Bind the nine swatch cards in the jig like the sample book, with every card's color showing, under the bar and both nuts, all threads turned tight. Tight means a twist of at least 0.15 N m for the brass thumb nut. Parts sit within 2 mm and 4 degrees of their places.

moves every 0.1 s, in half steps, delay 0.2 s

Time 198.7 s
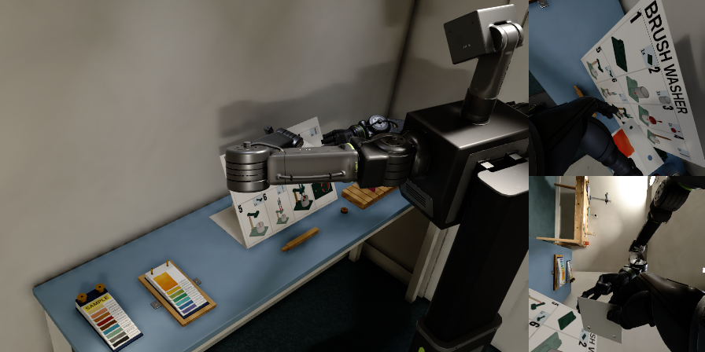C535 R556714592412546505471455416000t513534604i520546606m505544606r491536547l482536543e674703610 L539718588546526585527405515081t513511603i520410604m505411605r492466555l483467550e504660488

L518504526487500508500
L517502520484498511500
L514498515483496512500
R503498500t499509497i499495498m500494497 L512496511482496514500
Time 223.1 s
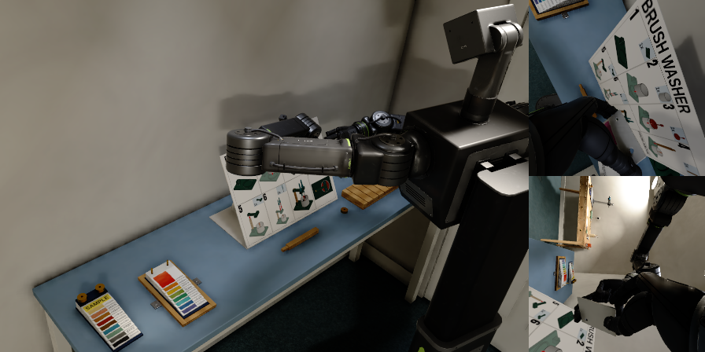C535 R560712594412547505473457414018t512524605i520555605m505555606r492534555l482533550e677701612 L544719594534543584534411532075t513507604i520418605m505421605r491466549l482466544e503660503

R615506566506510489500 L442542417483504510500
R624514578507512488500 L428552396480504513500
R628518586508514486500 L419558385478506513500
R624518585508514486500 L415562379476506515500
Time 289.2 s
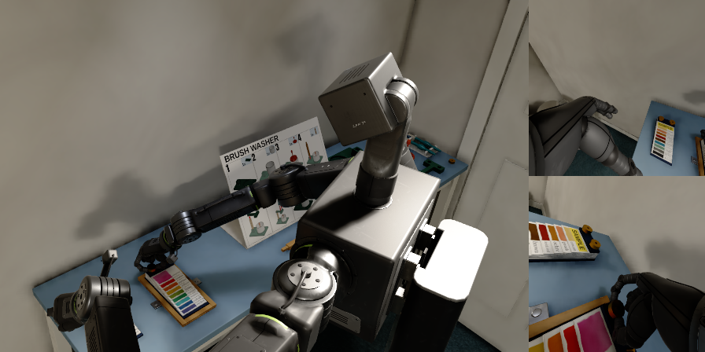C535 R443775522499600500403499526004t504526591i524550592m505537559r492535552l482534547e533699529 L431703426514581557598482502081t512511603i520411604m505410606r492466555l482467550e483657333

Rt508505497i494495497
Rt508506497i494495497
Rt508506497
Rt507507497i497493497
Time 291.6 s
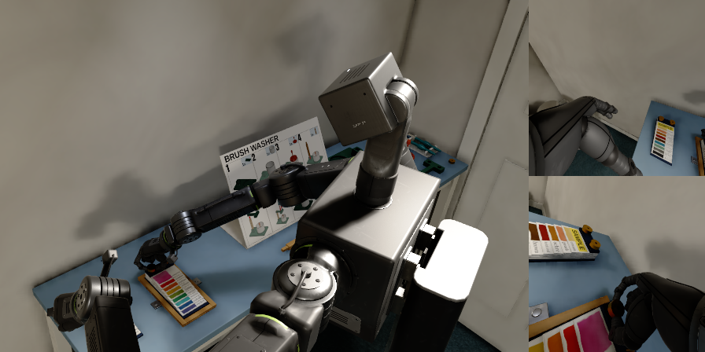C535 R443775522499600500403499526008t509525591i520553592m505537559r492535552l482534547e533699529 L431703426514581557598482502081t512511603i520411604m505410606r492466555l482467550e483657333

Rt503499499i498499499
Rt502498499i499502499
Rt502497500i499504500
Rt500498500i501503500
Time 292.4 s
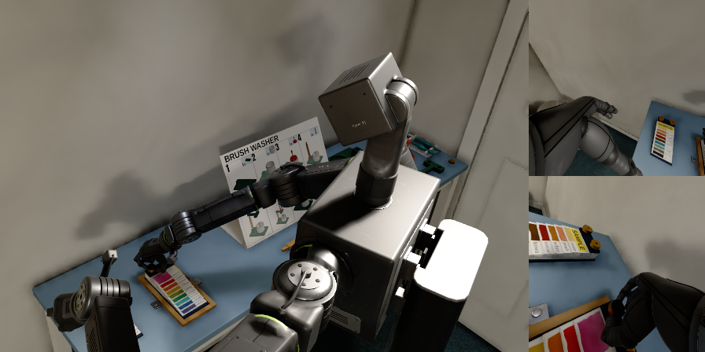C535 R443775522499600500403499526015t515520591i516558592m505537559r492535552l482534547e533699529 L431703426514581557598482502081t512511603i520411604m505410606r492466555l482467550e483657333

Rt497506499i501493499
Rt504509499i497491498
Rt506509498i495491497
Rt507506498
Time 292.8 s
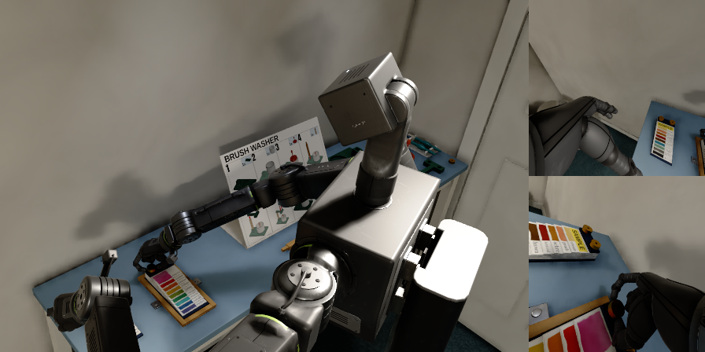C535 R443775522499600500403499526008t503524591i526553592m505537559r492535552l482534547e533699529 L431703426514581557598482502081t512511603i520411604m505410606r492466555l482467550e483657333

Ri495494497
Rt507505498i495495497
Rt507505498i494495497
Rt508505497
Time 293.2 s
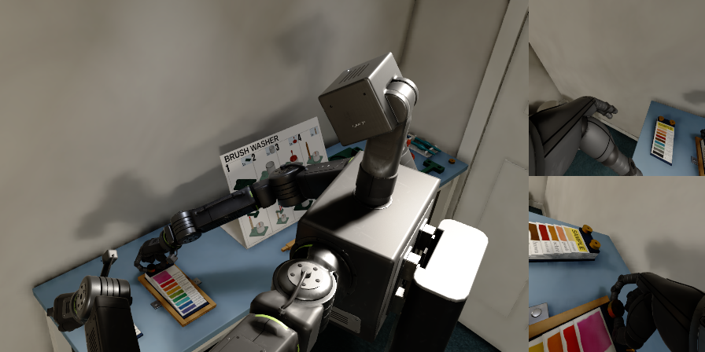C535 R443775522499600500403499526005t505526591i524550592m505537559r492535552l482534547e533699529 L431703426514581557598482502081t512511603i520411604m505410606r492466555l482467550e483657333

R504500501t508506497i495494496
Rt508506496i496493496
Rt507506497
Rt506507497i499492497
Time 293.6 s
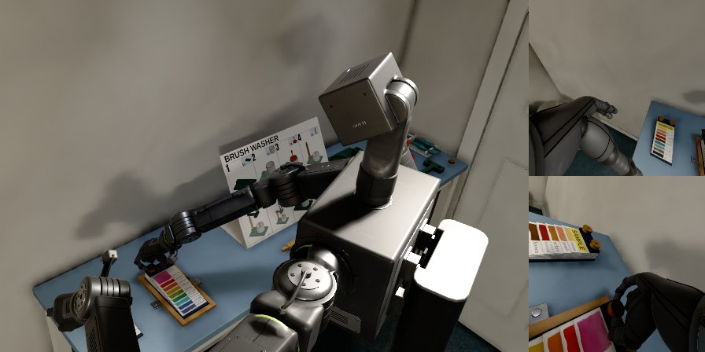C535 R443775522499600500403499526008t510525591i519553593m505537559r492535552l482534547e533699529 L431703426514581557598482502081t512511603i520411604m505410606r492466555l482467550e483657333

Rt502499500i499500500
Rt501497500i499504500
hold
Rt497498499i503503499
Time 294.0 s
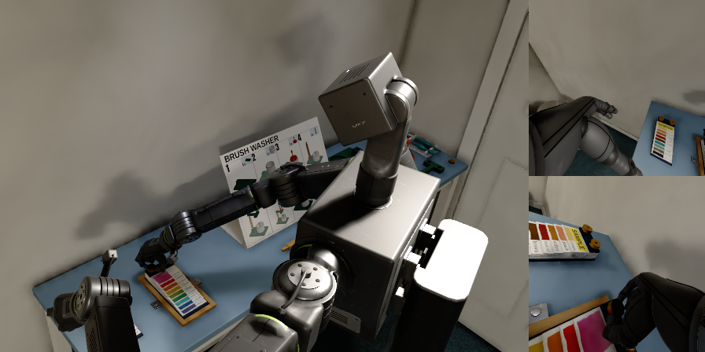C535 R443776523499600500403499526010t516523591i515554592m505537559r492535552l482534547e533699529 L431703426514581557598482502081t512511603i520411604m505410606r492466555l482467550e483657333

Rt491500500i508500500
Rt488502500i512497500
Rt489503500i510496500
Rt495504499i504494499
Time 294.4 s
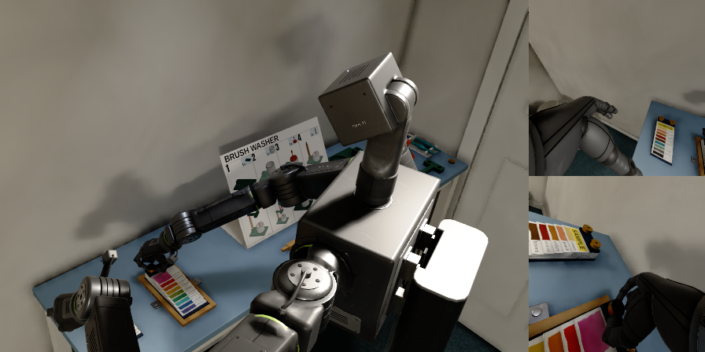C535 R443776522500600500403500526014t512521591i517558592m505537559r492535552l482534547e533699529 L431703426514581557598482502081t512511603i520411604m505410606r492466555l482467550e483657333

Rt501507499i498492498
Rt506509498i495490497
Rt507507499i495492498
hold
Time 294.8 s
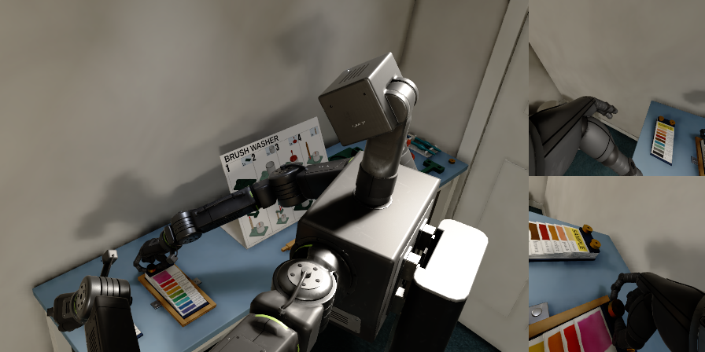C535 R443776522499600500403499526007t503525590i526552591m505537559r492535552l482534547e533699529 L431703426514581557598482502081t512511603i520411604m505410606r492466555l482467550e483657333

Rt506505498i495494497
Rt507505498i495495497
Rt508505497i494495496
Rt508505497i494494496
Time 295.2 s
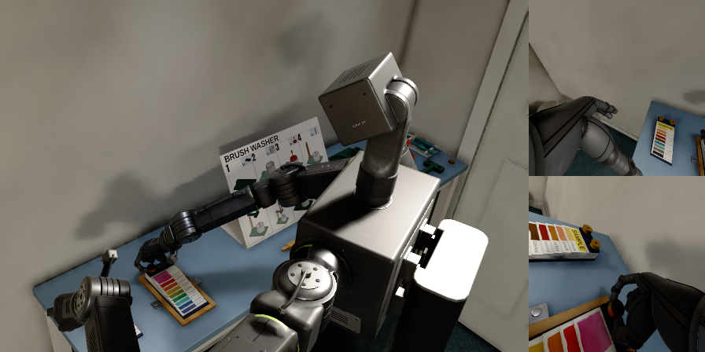C535 R443775522499600500403499526005t506526591i524551592m505537559r492535552l482534547e533699529 L431703426514581557598482502081t512511603i520411604m505410606r492466555l482467550e483657333

Rt508506497
Rt508506497i497493497
hold
Rt503499500i498500500
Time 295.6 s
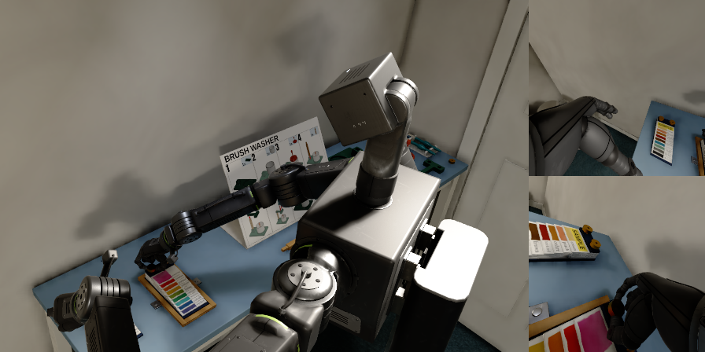C535 R443775522499600500403499526008t510525591i518554592m505537559r492535552l482534547e533699529 L431703426514581557598482502081t512511603i520411604m505410606r492466555l482467550e483657333

Rt502498500i499502500
Rt501497499i499504499
Rt499498499i501503499
Rt493499500i505501500
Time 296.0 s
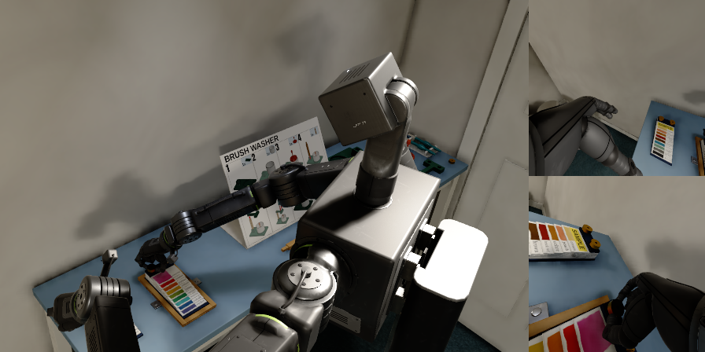C535 R443776522499600500403499526011t515522591i515555593m505537559r492535552l482534547e533699529 L431703426514581557598482502081t512511603i520411604m505410606r492466555l482467550e483657333

Rt488501500i510498500
Rt488502500i511496500
Rt492504500i506495500
Rt499506499i500493499
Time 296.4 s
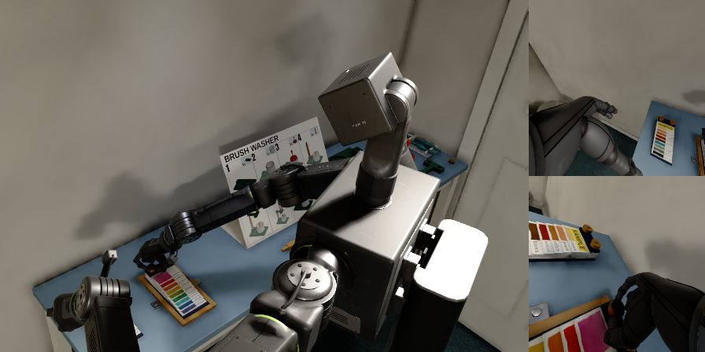C535 R443776522500600500403500526014t510521591i520558592m505537559r492535552l482534547e533699529 L431703426514581557598482502081t512511603i520411604m505410606r492466555l482467550e483657333

Rt504509499i496491498
Rt506509498i495491497
Rt506506499i496493497
Rt507505498i496494497
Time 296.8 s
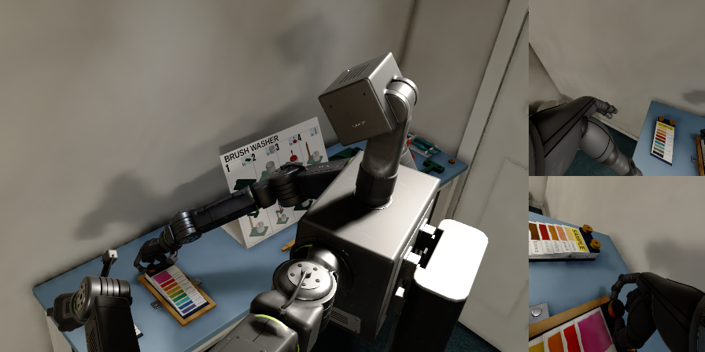C535 R443776522499600500403500526005t504526590i525551592m505537559r492535552l482534547e533699529 L431703426514581557598482502081t512511603i520411604m505410606r492466555l482467550e483657333

Rt507505498i495495497
Rt508505498
Rt508505497i494494496
Rt508506497i495494496
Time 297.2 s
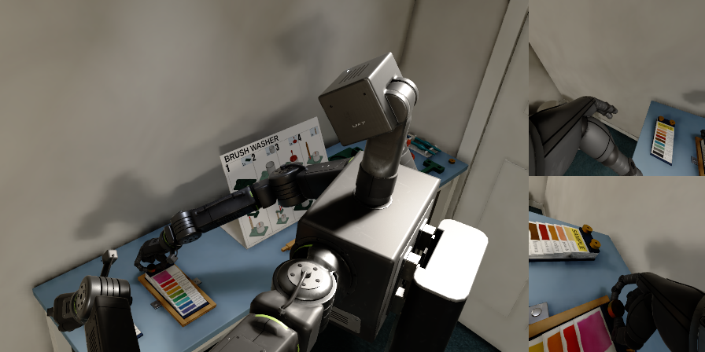C535 R443776522499600500403500526005t506526591i523551592m505537559r492535552l482534547e533699529 L431703426514581557598482502081t512511603i520411604m505410606r492466555l482467550e483657333

Rt508506497
Rt507506497i498492497
Ri499492497
Rt502498500i498501500
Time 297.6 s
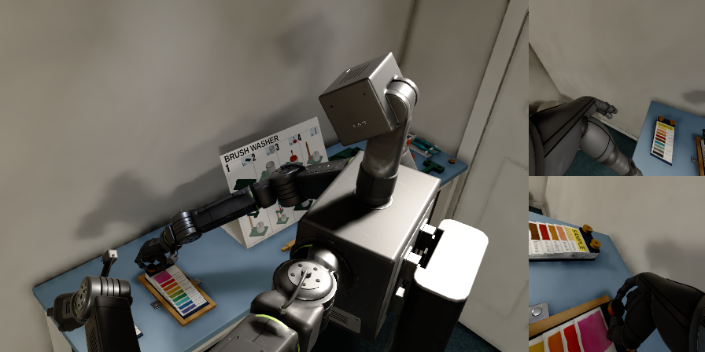C535 R443776522499600500403499526009t512524591i517554592m505537559r492535552l482534547e533699529 L431703426514581557598482502081t512511603i520411604m505410606r492466555l482467550e483657333

Rt502497500i499504500
Rt501497499i500504499
Rt496498499i504502499
Rt490500500i509499500
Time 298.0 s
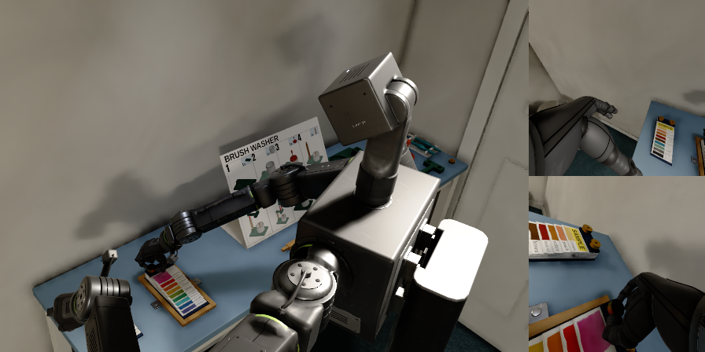C535 R443776522499600500403499526012t515522591i514556593m505537559r492535552l482534547e533699529 L431703426514581557598482502081t512511603i520411604m505410606r492466555l482467550e483657333

Rt487502500i512496500
Rt490504500i508495500
Rt496506499i502494499
Rt503508499i497492498
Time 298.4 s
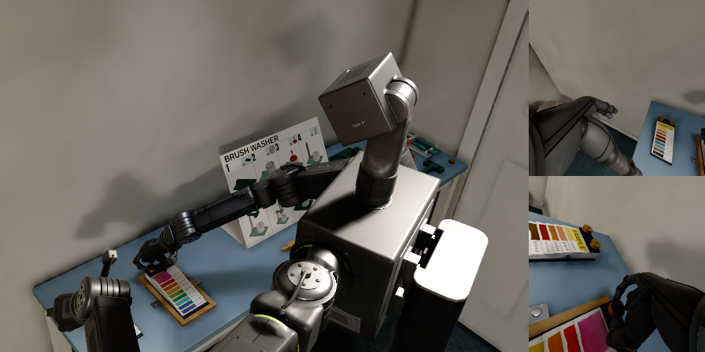C535 R443776522499600500403500526014t509520591i520557592m505537559r492535552l482534547e533699529 L431703426514581557598482502081t512511603i520411604m505410606r492466555l482467550e483657333

Rt506509498i495491497
Rt507506499
hold
Rt506505498i495494497
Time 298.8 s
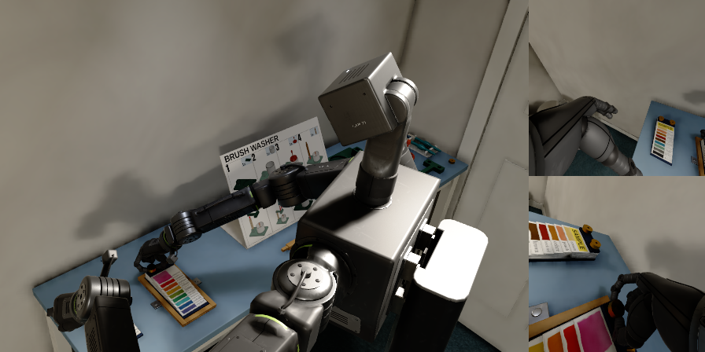C535 R443776522500600500403500526004t504527590i525550591m505537559r492535552l482534547e533699529 L431703426514581557598482502081t512511603i520411604m505410606r492466555l482467550e483657333

Rt507505498i494495497
Rt508505498i494495497
Rt509505497i495494496
Rt508506497i495493496
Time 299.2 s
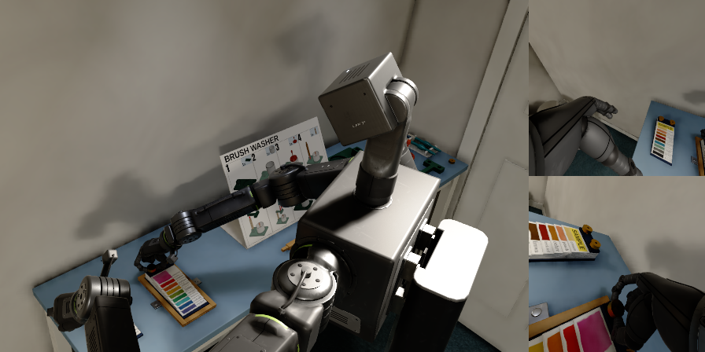C535 R443776522499600500403499526005t506526591i524551592m505537559r492535552l482534547e533699529 L431703426514581557598482502081t512511603i520411604m505410606r492466555l482467550e483657333

Rt507506497
Rt506507497i498492497
Rt503499500i499500500
Rt502497500i500503500
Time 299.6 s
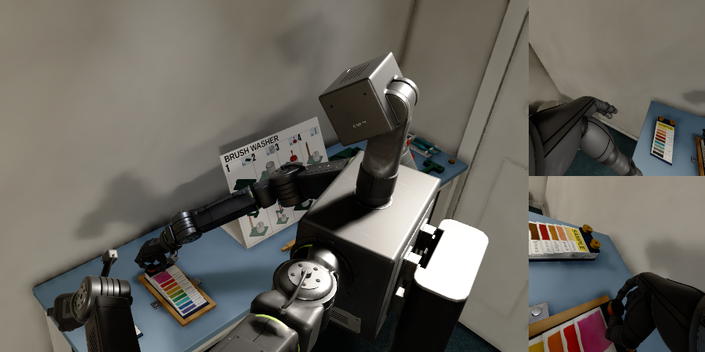C535 R443776522499600500403499526009t513524591i515554592m505537559r492535552l482534547e533699529 L431703426514581557598482502081t512511603i520411604m505410606r492466555l482467550e483657333

Rt501497499i500504499
Rt498498499i502503499
Rt492500500i507501500
Rt488501500i511497500
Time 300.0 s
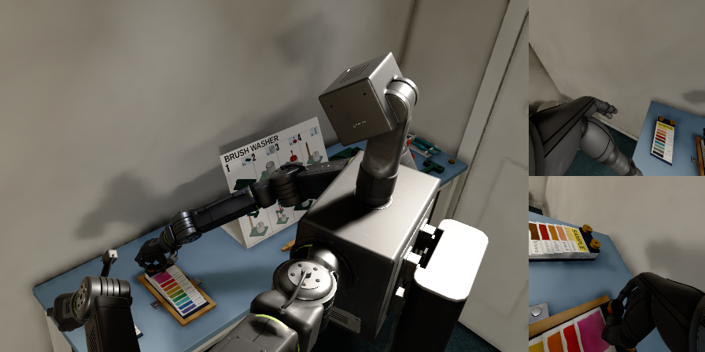C535 R443776522499600500403499526013t516521591i514557592m505537559r492535552l482534547e533699529 L431703426514581557598482502081t512511603i520411604m505410606r492466555l482467550e483657333

Rt488503500i510496500
Rt494504500i505494500
Rt500507499i499493499
Rt505509498i495491497
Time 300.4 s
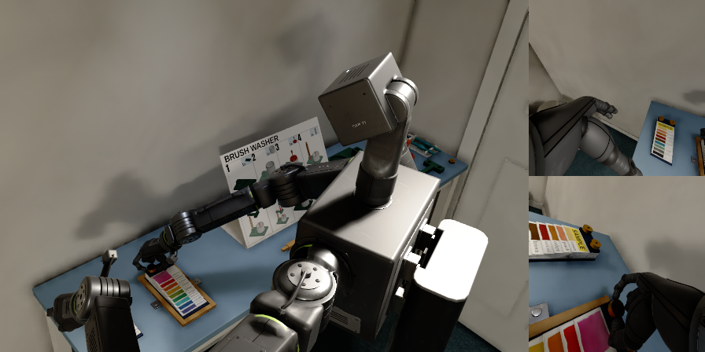C535 R443776522499600500403500526012t505522591i525556592m505537559r492535552l482534547e533699529 L431703426514581557598482502081t512511603i520411604m505410606r492466555l482467550e483657333

Rt507507499i495492497
hold
Rt506505498i496494497
Rt507505498i495494497
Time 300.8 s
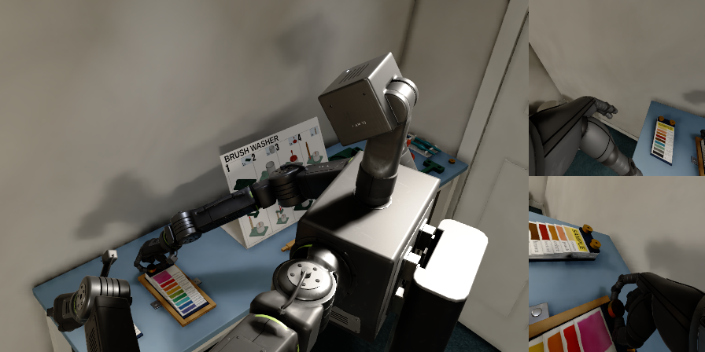C535 R443776522500600500403500526004t505527590i524551592m505537559r492535552l482534547e533699529 L431703426514581557598482502081t512511603i520411604m505410606r492466555l482467550e483657333

Rt507505498i494494497
Rt508505497i494494496
Rt508506497i495494496
Rt508506497
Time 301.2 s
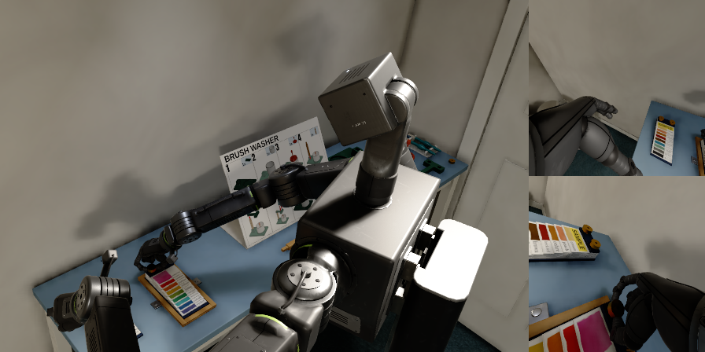C535 R443776522499600500403500526007t507525591i522552592m505537559r492535552l482534547e533699529 L431703426514581557598482502081t512511603i520411604m505410606r492466555l482467550e483657333

Ri498492497
Rt503499500i498499500
Rt502498500i499502500
Rt502497499i500504499
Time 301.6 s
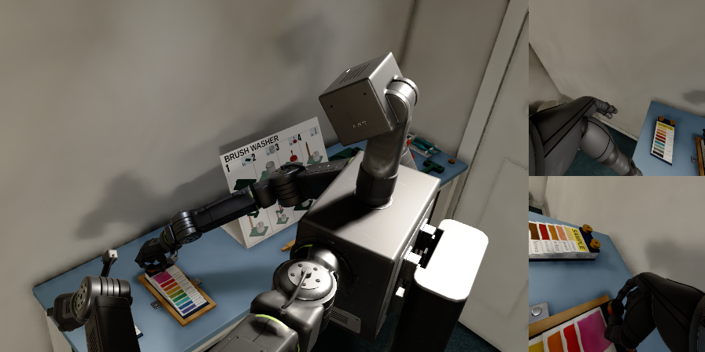C535 R443776522499600500403499526009t514524591i516554592m505537559r492535552l482534547e533699529 L431703426514581557598482502081t512511603i520411604m505410606r492466555l482467550e483657333

Rt500498499
Rt495499499i505502499
Rt489501500i509499500
Rt487502500i511496500
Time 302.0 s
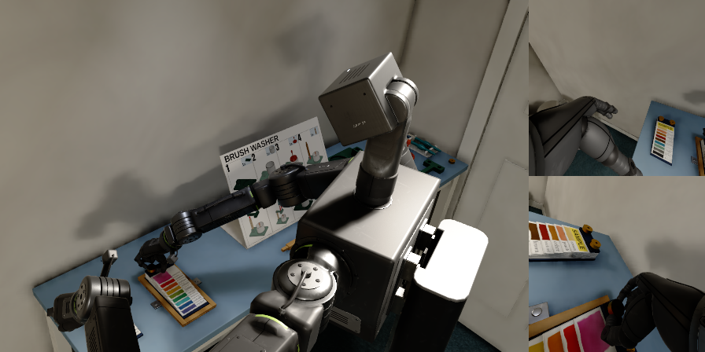C535 R443776522499600500403499526013t516521591i515557592m505537559r492535552l482534547e533699529 L431703426514581557598482502081t512511603i520411604m505410606r492466555l482467550e483657333

Rt491503500i507495500
Rt498506500i502493500
Rt504509499i497491498
Rt506510498i495491497
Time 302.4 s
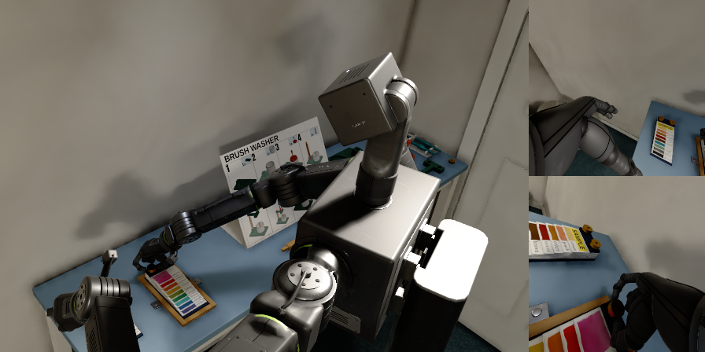C535 R443776522499600500403499526011t503522590i526555592m505537559r492535552l482534547e533699529 L431703426514581557598482502081t512511603i520411604m505410606r492466555l482467550e483657333

Rt506506498
Rt506505498i495494497
Rt507504498
Rt508505498i495494497
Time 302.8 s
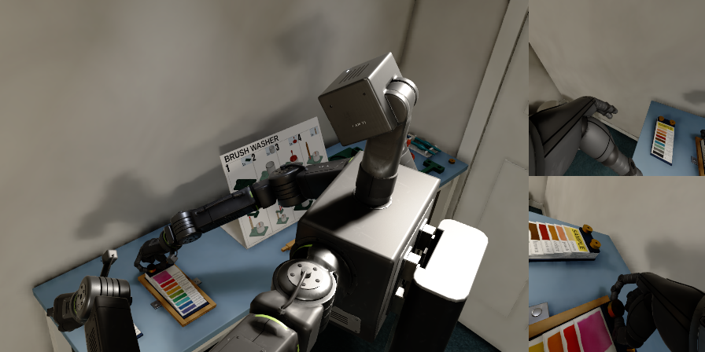C535 R443776522499600500403500526004t505527591i525550592m505537559r492535552l482534547e533699529 L431703426514581557598482502081t512511603i520411604m505410606r492466555l482467550e483657333

Ri495494497
Rt508506497i494494497
Rt508506497
Rt508506496i497493496
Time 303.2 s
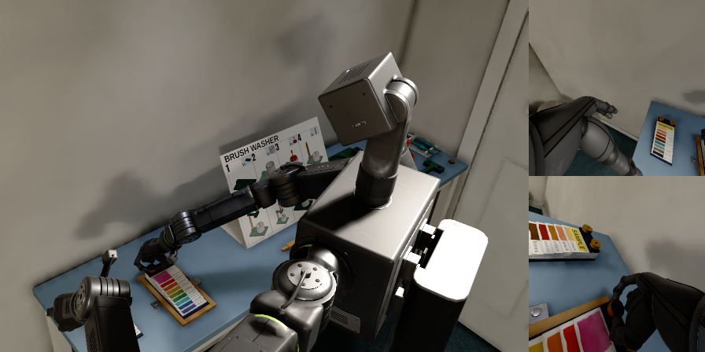C535 R443776522499600500403500526007t508525591i521552592m505537559r492535552l482534547e533699529 L431703426514581557598482502081t512511603i520411604m505410606r492466555l482467550e483657333

hold
Rt502499499i498501499
Rt501497500i498504500
Rt500497500i499504500
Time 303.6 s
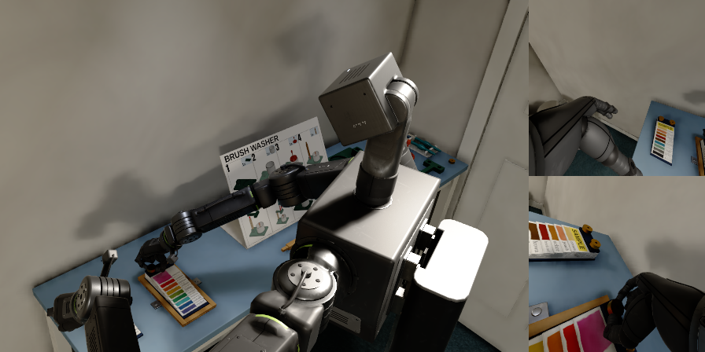C535 R443776522499600500403499526009t515524591i516554592m505537559r492535552l482534547e533699529 L431703426514581557598482502081t512511603i520411604m505410606r492466555l482467550e483657333

Rt497498500i503502500
Rt491500500i508499500
Rt487502500i511497500
Rt488503500i509496500
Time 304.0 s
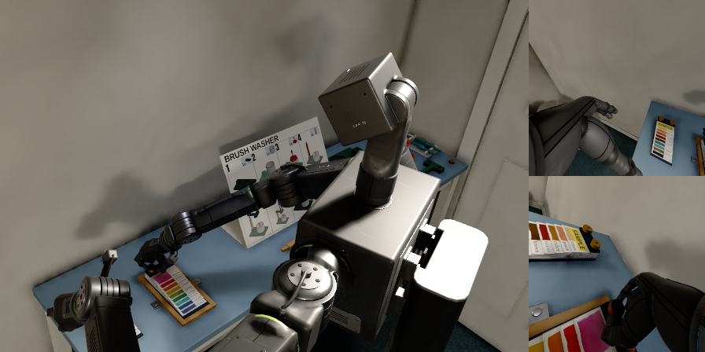C535 R443776522499600500403499526014t515521591i515558592m505537559r492535552l482534547e533699529 L431703426514581557598482502081t512511603i520411604m505410606r492466555l482467550e483657333

Rt495505499i504495499
Rt502507499i499492498
Rt506509498i495490497
Rt507507499
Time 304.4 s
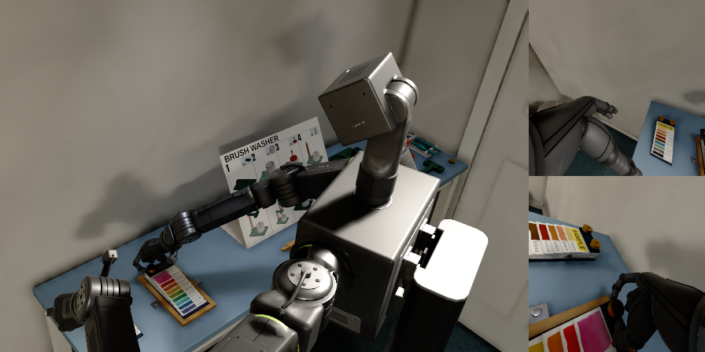C535 R443776522499600500403499526010t502523591i526554592m505537559r492535552l482534547e533699529 L431703426514581557598482502081t512511603i520411604m505410606r492466555l482467550e483657333

Rt506505499
Rt507505498i496494497
Rt507505498i495494497
R503500500t508505497i494495496
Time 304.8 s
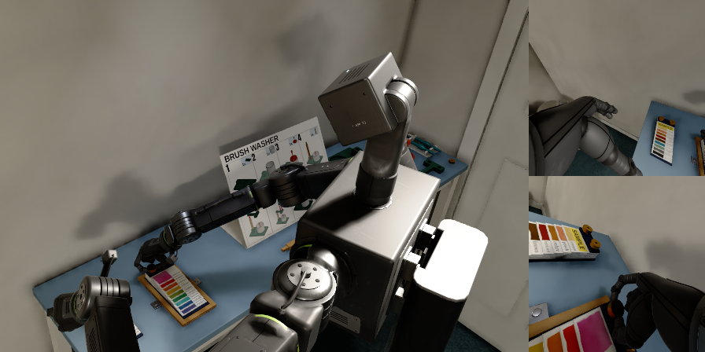C535 R443776522499600500403499526004t505527591i524550592m505537559r492535552l482534547e533699529 L431703426514581557598482502081t512511603i520411604m505410606r492466555l482467550e483657333

Rt509505497i494494496
Ri495494496
Rt508506497i496493497
hold
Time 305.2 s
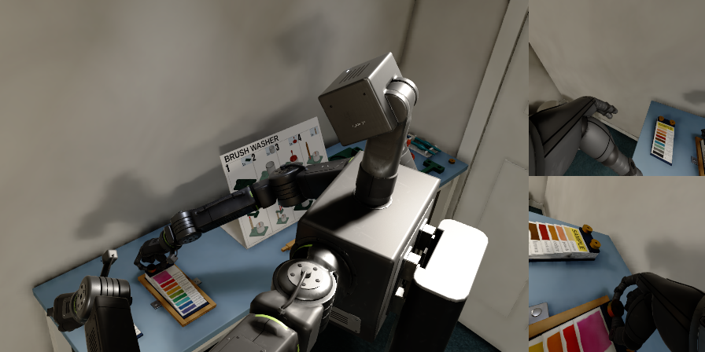C535 R443776522500600500403500526007t509525591i520553592m505537559r492535552l482534547e533699529 L431703426514581557598482502081t512511603i520411604m505410606r492466555l482467550e483657333

Rt503499500i498499500
Rt502498500i499502500
Rt502497500i499504500
Rt499497499i501503499
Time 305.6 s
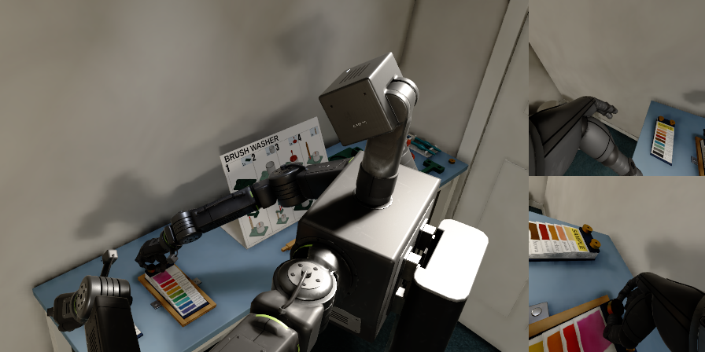C535 R443776522499600500403499526010t515523591i515554592m505537559r492535552l482534547e533699529 L431703426514581557598482502081t512511603i520411604m505410606r492466555l482467550e483657333

Rt494499499i506501499
Rt488501500i510498500
Rt488503500i511496500
Rt492504500i506495500
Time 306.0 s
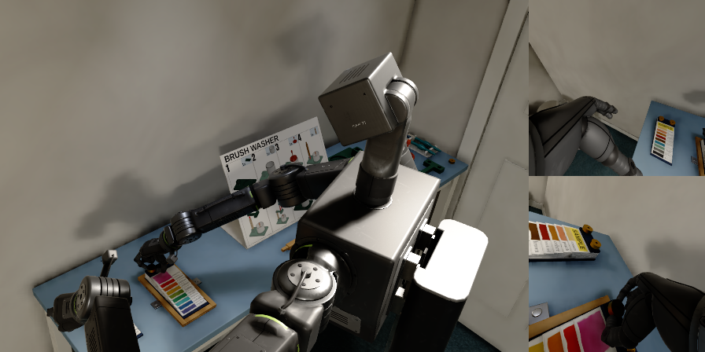C535 R443776522499600500403500526015t514520591i516558592m505537559r492535552l482534547e533699529 L431703426514581557598482502081t512511603i520411604m505410606r492466555l482467550e483657333

Rt499506499i501493499
Rt504509499i496491498
Rt506509498i495491497
Rt506506499i495493497
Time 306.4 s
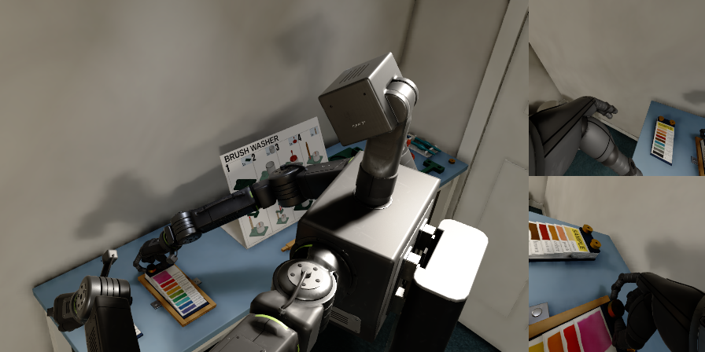C535 R443776522499600500403499526009t503523591i526553592m505537559r492535552l482534547e533699529 L431703426514581557598482502081t512511603i520411604m505410606r492466555l482467550e483657333

Rt506505498i495494497
Rt507505498i495495497
Rt508505498i495495497
Rt508505497i495494496
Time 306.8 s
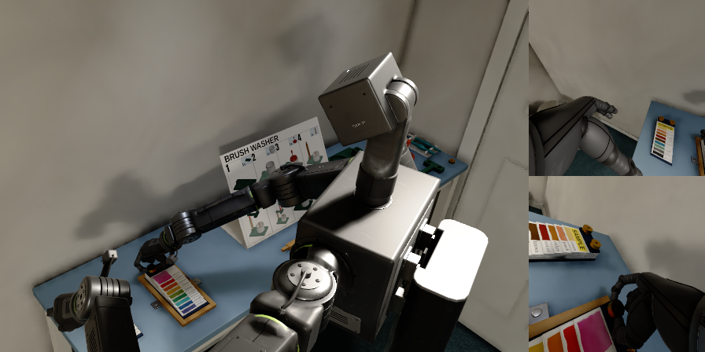C535 R443776522499600500403499526005t505527591i524551592m505537559r492535552l482534547e533699529 L431703426514581557598482502081t512511603i520411604m505410606r492466555l482467550e483657333

Rt508506497i495494496
Rt508506497
Rt507506497i497492497
Ri499492497
